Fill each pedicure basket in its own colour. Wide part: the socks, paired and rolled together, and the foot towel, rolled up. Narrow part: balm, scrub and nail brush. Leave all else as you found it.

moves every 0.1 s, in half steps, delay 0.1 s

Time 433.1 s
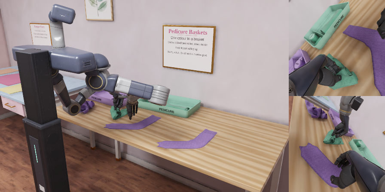C519 R473665639500600501487499599034t515522624i521572625m504571625r488571621l472574609e514599545 L447670686481597483418475448003t515464625i523446626m504446626r488454621l472451609e380648640

L507502508495490506500
L506502506495492506500
L506502506494492508500
L507502508494492508500
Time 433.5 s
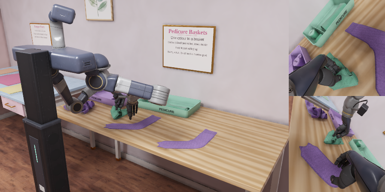C519 R473665639500600501487499599034t515522624i521572625m504571625r488571621l472574609e514599545 L449671688478595478424469444003t515463625i523446626m504446626r488454621l472451609e384646643

L507502508495490506500i497516494
L506502506495490506500
L506502506496492508500t503473489
L507504508494492508500
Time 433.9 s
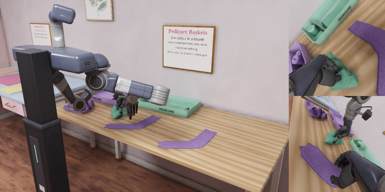C519 R473665639500600500487499599034t515522624i521572625m504571625r488571621l472574609e514599545 L451671689475593473429463440003t515463625i522445627m504446626r488454621l472451609e388643646

L509506510494490506500
L507510510495490506500
L507512510495490506500
L507514510495490504500
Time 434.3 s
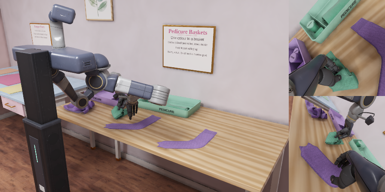C519 R473665639500600501487499599034t515522624i521572625m504571625r488571621l472574609e514599545 L453673691471590466436456437002t514463625i521445627m504446626r488454621l472451609e391640649

L507512508495492504500
L506510506497494503500
L504508505497494503500
L501506504
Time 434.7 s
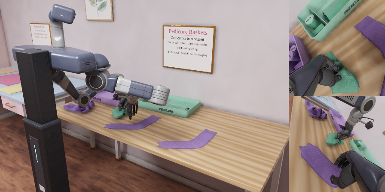C519 R473665639500600501487499599034t515522624i521572625m504571625r488571621l472574609e514599545 L455676693471587461442451435002t514463625i521445627m504446626r488455621l472451609e394637651

hold
hold
hold
hold
hold
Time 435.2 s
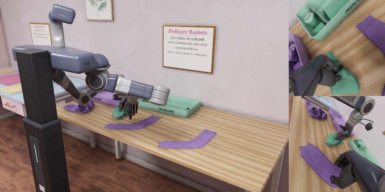C519 R473665639500600501487499599034t515522624i521572625m504571625r488571621l472574609e514599545 L455677694470587460443450435002t514463625i521445627m504446626r488455621l472451609e395636651

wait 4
L498502501
L497504499502498499500t503478492i499513495m500505497r500498500l499497500
L496504499504498499500t502492497i499500499m500498499r499489501l499492501
L495506497503500497500t501506499i500489500m500491499r499484502l499486501
Lt501509500i499489499m501490500r500481501l500484500
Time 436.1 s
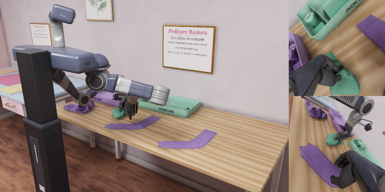C519 R473665639500600500487499599034t515522624i521572625m504571625r488571621l472574609e514599545 L455677694471587461443451433003t514463625i522445627m503444626r488452621l472449609e394637651

L497500499502500499500t501512500i500490498m501491500r500489499l501489500
Lt500508500i500496499m500496500r500494499l501494499
Lt500502500i500499500
Li500501500m500501500
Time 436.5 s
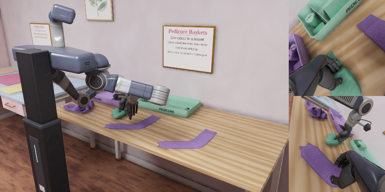C519 R473665639500600501487499599034t515522624i521572625m504571625r488571621l472574609e514599545 L455678694472588462443453433024t515473624i521433625m504434625r487435621l472433610e394638650

Ll500499500
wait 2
L501492502501500497500t500508500i500492500m500492500r500492500l500491500
L504486505505500494500t500510500i500490500m500490500r500490500l500490500
L507476508510500491500
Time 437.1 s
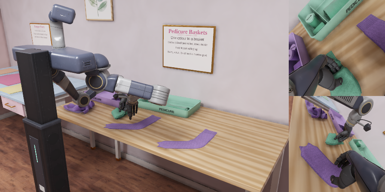C519 R473665639500600501487499599034t515522624i521572625m504571625r488571621l472574609e514599545 L455678694472588462443453433025t515473625i521433625m504433625r487433622l472431609e394638650

L507472508512500490500
L504474507511502488500
L499478503511504488500
L495480497511506488500
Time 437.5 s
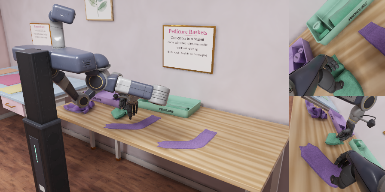C519 R473665639500600501487499599034t515522624i521572625m504571625r488571621l472574609e514599545 L457673696479593469439463430042t515482624i521425625m504425625r487424622l472422609e392639649

L492482496512506490500
L492484494512506490500
L492482494511506488500
L492482494511506488500
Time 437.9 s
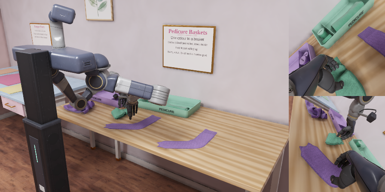C519 R473665639500600501487499599034t515522624i521572625m504571625r488571621l472574609e514599545 L457669696485597479433474430042t515482624i521425625m504425625r487424622l472422609e389643646

L492484494512506490500
L492484496512506490500
L492484496511506488500
L491486492511506488500
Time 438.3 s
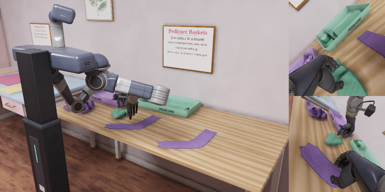C519 R473665639500600501487499599034t515522624i521572625m504571625r488571621l472574609e514599545 L456665695493599488429486431042t515482624i521425625m504425625r487424622l472422609e384646643

L488490489509506489500
L484494488509506489500
L481498487508506487500
L481498487508508487500
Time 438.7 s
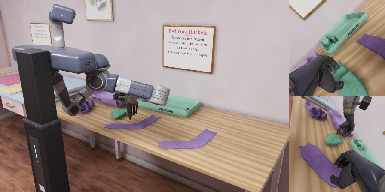C519 R473665639500600500487499599034t515522624i521572625m504571625r488571621l472574609e514599545 L454663693501600496425498434042t515482624i521425625m504425625r487424622l472422609e379649639

L481498485508508487500
L481498485509506489500
L482498485509506489500
L483498486508506487500
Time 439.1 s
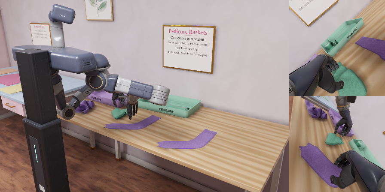C519 R473665639500600500487499599034t515522624i521572625m504571625r488571621l472574609e514599545 L451663691510599502422510439042t515482624i521425625m504425625r487424622l472422609e372652632

L481500487510508486500
L481500485511508488500
L482498485509506489500
L484498488507506489500
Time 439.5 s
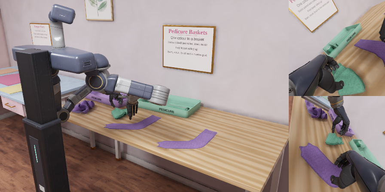C519 R473665639500600500487499599034t515522624i521572625m504571625r488571621l472574609e514599545 L448663688520598509420522444042t515482624i521425625m504425625r487424622l472422609e364654625

L486498490505506490500
L489500493504504492500
L492498494505502494500
hold
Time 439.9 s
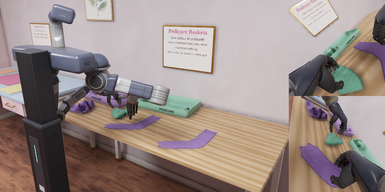C519 R473665639500600500487499599034t515522624i521572625m504571625r488571621l472574609e514599545 L445662686527595512420530448042t515482624i521425625m504425625r487424622l472422609e359655619

hold
hold
L497510497500496500500t500502500i500498500m500498500r500498500l500498500
L496520495502492499500
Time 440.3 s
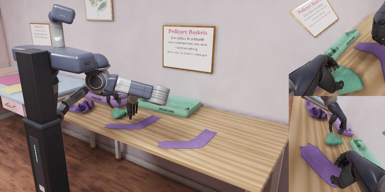C519 R473665639500600500487499599034t515522624i521572625m504571625r488571621l472574609e514599545 L445662686528595513420531449042t515482624i521425625m504425625r487424622l472422609e358655618

L496532493501490497500
L493540492501486497500
L493544492503486497500
L496544493503488497500
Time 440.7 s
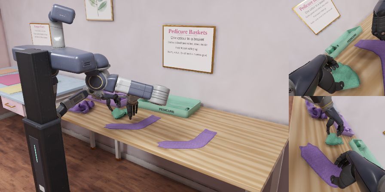C519 R473665639500600500487499599034t515522624i521572625m504571625r488571621l472574609e514599545 L444669685528595516424532443046t515484624i521423625m504423626r487422622l472421609e354655614

L496540495503492497500
L499534498503496495500
L500526500503500497500
L498516501503500497500
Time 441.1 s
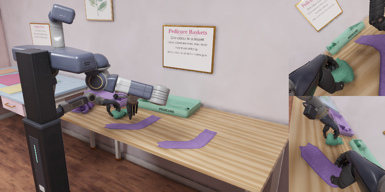C519 R473665639500600501487499599034t515522624i521572625m504571625r488571621l472574609e514599545 L444678684529593520429536439046t515484624i521423625m504423626r487422622l472421609e351654610

L497508499
hold
hold
hold
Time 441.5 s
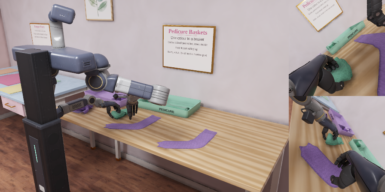C519 R473665639500600500487499599034t515522624i521572625m504571625r488571621l472574609e514599545 L444680684531593522429537440046t515484624i521423625m504423626r487422622l472421609e350654609

hold
L500500500
L500502500
hold
hold
L498502501m499500499
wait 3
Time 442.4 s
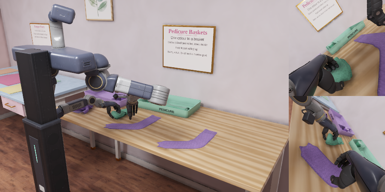C519 R473665639500600501487499599034t515522624i521572625m504571625r488571621l472574609e514599545 L444681684531593522429537440046t515483624i521423625m503422625r487422622l472421609e350654609

hold
L500504500m501500501
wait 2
L497502499
hold
Lm500501500
hold
Lt499501500
L500504500t500496500i500504500m500505500r500505500l500505500
L501504502t500495500
L501502502i500504500m500505500r500505500l500505500
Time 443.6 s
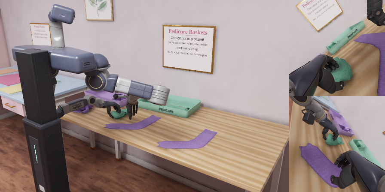C519 R473665639500600501487499599034t515522624i521572625m504571625r488571621l472574609e514599545 L444681684531593522429537440045t515483624i521423625m504424625r487423622l472421609e350654609

L503500501t500496500i500504500m500505500r500505500l500505500
L503500501t500496500i500504500m500505500r500505500l500505500
L503500501t500496500i500504500m500506500r500505500l500505500
L501500502t500496500i500504500m500506500r500505500l500505500
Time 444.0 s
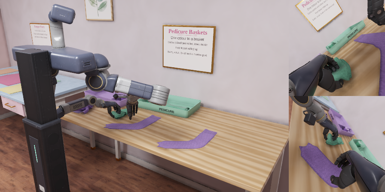C519 R473665639500600500487499599034t515522624i521572625m504571625r488571621l472574609e514599545 L445681685531593522429537440033t515477624i521429625m504430626r487429622l472428609e351654610

L501500502t500496500i500504500m500506500r500505500l500505500
L501500504t500495500i500504500m500506499r500505500l501505500
L503502503t500495500i500504500m500507499r500506500l501505500
Lt499495500i500504500m500507499r500506500l500505500
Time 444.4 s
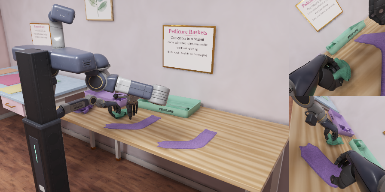C519 R473665639500600501487499599034t515522624i521572625m504571625r488571621l472574609e514599545 L446681686531593522429538440024t516473625i521433625m504435626r487434622l472434609e351654611

L501500502t499495500i500504500r500506500l500505500
L501500502t499494499i500505500m500506499r500506500l500505500
L501502502t500494499i500505500m500506499r500506499l500505500
L501502502t500494500i500505500m500506500r500507499l500505500
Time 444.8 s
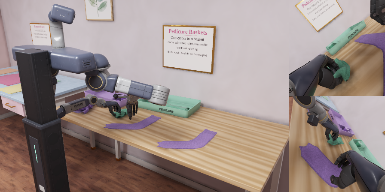C519 R473665639500600501487499599034t515522624i521572625m504571625r488571621l472574609e514599545 L447681686531593522429538440016t515469625i521438625m504439626r487441622l472441609e352654612

L501502502i500506500m500506500r501507499l500505500
Lt500493499i500506499m500507499l500505500
Lt500498499i500507500m500501499r501506500l500505500
Li500508499r500506500l500504500
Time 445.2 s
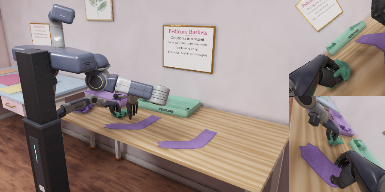C519 R473665639500600501487499599034t515522624i521572625m504571625r488571621l472574609e514599545 L447680687531593522429538440011t515468626i521442626m504443627r487447622l472447609e353654612

hold
Li499509498
Lt500486497m500503499r501502499l501500500
L497504499t501478493i499511495m501506497
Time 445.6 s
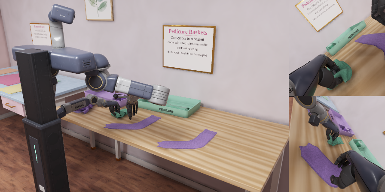C519 R473665639500600501487499599034t515522624i521572625m504571625r488571621l472574609e514599545 L447680687531593522429538440011t515470625i522446627m504443626r487450623l472451609e353654612

Lt502471490i498515494m501508497r501502499
Lt503472489i498516493r500503499
hold
Lt503474490l500501500
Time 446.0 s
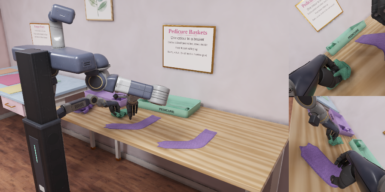C519 R473665639500600501487499599034t515522624i521572625m504571625r488571621l472574609e514599545 L447680687531593522429538440006t515466625i519446627m504445625r487449623l473450609e353654612

L498500501500500500500
L498496501499500503500r501504498
L501494502495500506500
L504488505492498509500
L507476508489498512500m500506497
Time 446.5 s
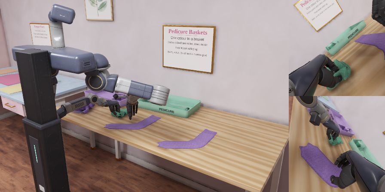C519 R473665639500600501487499599034t515522624i521572625m504571625r488571621l472574609e514599545 L447680687530593521429536440005t515466625i519446626m504445625r487450623l473451609e354655613

L511466513487498512500
L514460519487496512500
L516458522489496512500
L519458527490496509500
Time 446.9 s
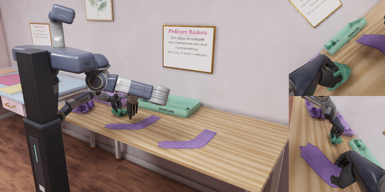C519 R473665639500600500487499599034t515522624i521572625m504571625r488571621l472574609e514599545 L450674690520597513427523436005t515466625i519446626m504446625r487451622l473451609e361655622

L520458529492496509500
L520458529492496509500
L519454527494496508500
L516452524495496506500
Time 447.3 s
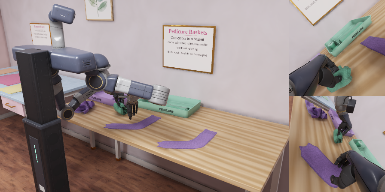C519 R473665639500600501487499599034t515522624i521572625m504571625r488571621l472574609e514599545 L454665696513599506428514432005t515466625i519446626m504446625r487451622l473451609e372652633

L515452520495496504500
L514450517497498503500
L513448515497498503500
L512448513499498503500
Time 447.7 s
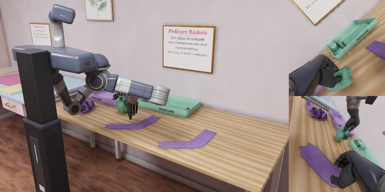C519 R473665639500600501487499599034t515522624i521572625m504571625r488571621l472574609e514599545 L458655700509600503429508430005t515466625i519446626m504446625r487451622l473451609e381647642

L512448513499498503500
L512448513497498503500
L510448512
L507448510498498501500
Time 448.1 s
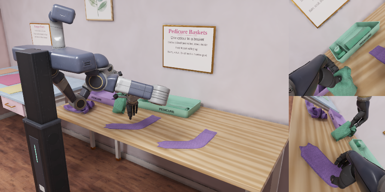C519 R473665639500600501487499599034t515522624i521572625m504571625r488571621l472574609e514599545 L461643703506600501430505429005t514466625i519446626m504446625r487451622l473451609e389641649

L504450507
L502456506
L501466504
L499474503
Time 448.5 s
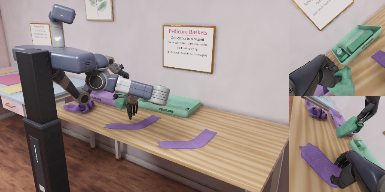C519 R473665639500600501487499599034t515522624i521572625m504571625r488571621l472574609e514599545 L462633705506600501431505428005t514466625i519446626m504446625r487451622l473451609e394636654

L498484501
hold
L497498499
hold
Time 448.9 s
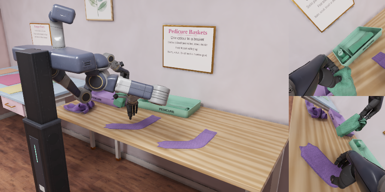C519 R473665639500600501487499599034t515522624i521572625m504571625r488571621l472574609e514599545 L463630706506600501431505428005t514466625i519446626m504446625r487451622l473451609e396634655

hold
hold
hold
hold
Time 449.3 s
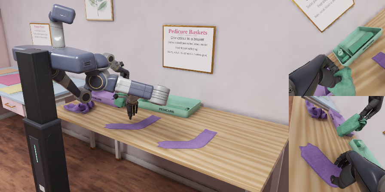C519 R473665639500600501487499599034t515522624i521572625m504571625r488571621l472574609e514599545 L463630706506600501431505428005t514466625i519446626m504446625r487451622l473451609e396634655

hold
hold
hold
hold
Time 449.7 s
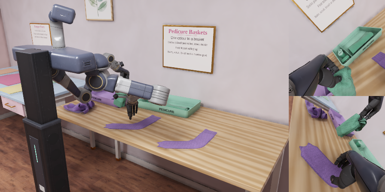C519 R473665639500600501487499599034t515522624i521572625m504571625r488571621l472574609e514599545 L463630706506600501431505428005t514466625i519446626m504446625r487451622l473451609e396634655

L480478509498494492500
L460458519495488485500
L451450524494486481500
L457456522495488483500
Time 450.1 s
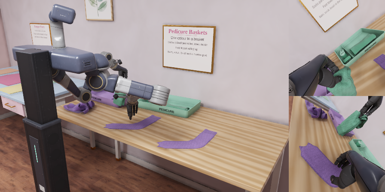C519 R473665639500600501487499599034t515522624i521572625m504571625r488571621l472574609e514599545 L459625708512599499434507425005t514466625i519446626m504446625r487451622l473451609e395634656

L473472513496492489500
hold
hold
hold
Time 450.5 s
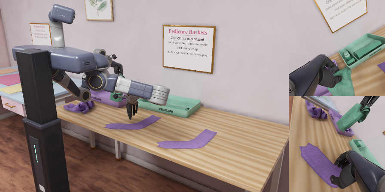C519 R473665639500600500487499599034t515522624i521572625m504571625r488571621l472574609e514599545 L453619711521598498440511421005t514466625i519446626m504446625r487451622l473451609e394633657

hold
B501499499
B506494494
B514486486
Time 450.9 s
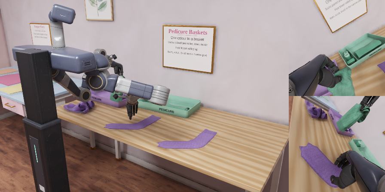C519 R473665639500600500487499599034t515522624i521572625m504571625r488571621l472574609e514599545 L454619711520598498440511421005t514466625i519446626m504446625r487451622l473451609e394633657

B523478478
B531470471
B537463464
B541458459
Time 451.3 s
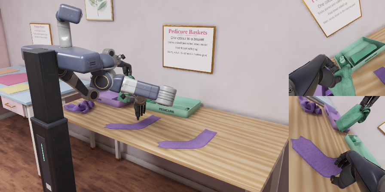C519 R489665636500600500493500600034t515522624i521572625m504571625r488571621l472574609e525599539 L474619708520598496435511425005t514466625i519446626m504446625r487451622l473451609e412633659

B544456456
B545454455
B544455455
B542457458
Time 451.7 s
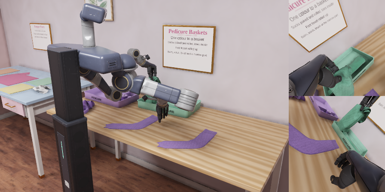C519 R524665624500600500507500600034t515522624i521572625m504571625r488571621l472574609e546599524 L519619698519598494426511434005t514466625i519446626m504446625r487451622l473451609e450633657

B538461462
B532467467
B525475474
B518483482
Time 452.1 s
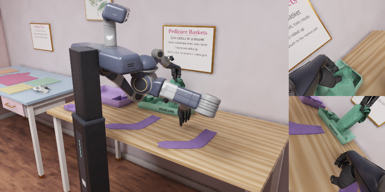C519 R551666612500600501517499599034t515522624i521572625m504571625r488571621l472574609e563599508 L554620685518598492419510442005t515466625i519446626m504446625r487452622l473451609e484633651

B510491491
hold
hold
hold
